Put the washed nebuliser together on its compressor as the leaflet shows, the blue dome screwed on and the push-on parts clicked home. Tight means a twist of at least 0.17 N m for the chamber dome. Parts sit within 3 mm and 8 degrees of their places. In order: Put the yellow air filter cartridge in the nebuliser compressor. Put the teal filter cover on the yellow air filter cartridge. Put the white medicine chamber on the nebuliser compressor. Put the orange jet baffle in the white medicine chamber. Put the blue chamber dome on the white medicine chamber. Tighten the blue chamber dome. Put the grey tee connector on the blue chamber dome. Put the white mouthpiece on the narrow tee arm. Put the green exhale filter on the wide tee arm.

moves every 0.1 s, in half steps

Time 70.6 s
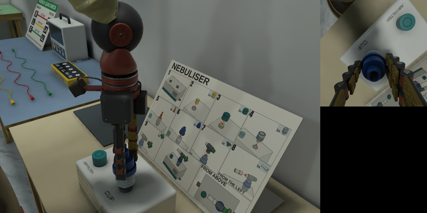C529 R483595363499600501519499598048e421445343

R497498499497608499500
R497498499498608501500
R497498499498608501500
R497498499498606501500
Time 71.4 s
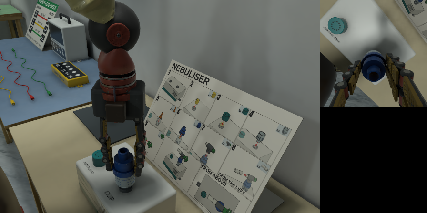C529 R483596363501600501599499486048e420444343

R499498498499608503500
R499498498498608501500
R497498499500602500500
R499498498500566500500
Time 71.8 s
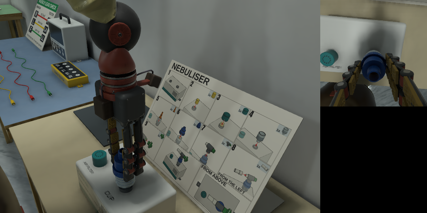C529 R483596363501600500563499422048e421445343

hold
R499498498500504500500
hold
R499498498500500500511
hold
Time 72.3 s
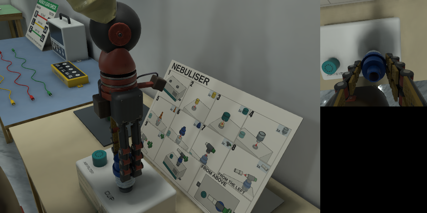C529 R483596363501600500553499415048e421445343

hold
hold
hold
hold
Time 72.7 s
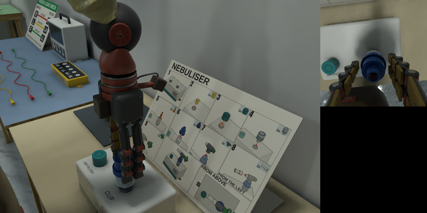C529 R483596363501600500553499416059e421445343

R497496499500496500500
R497496499500474500500
R497498499502448499500
R497498499502420499500
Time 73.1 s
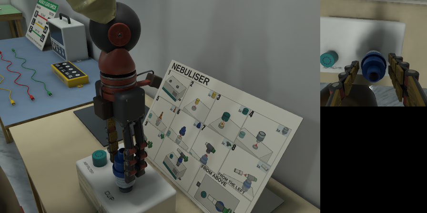C529 R483596363501600500572500431059e421445343

R497498499500402500500
R499496498500392500500
R499496498501392502500
R499496498503392501500
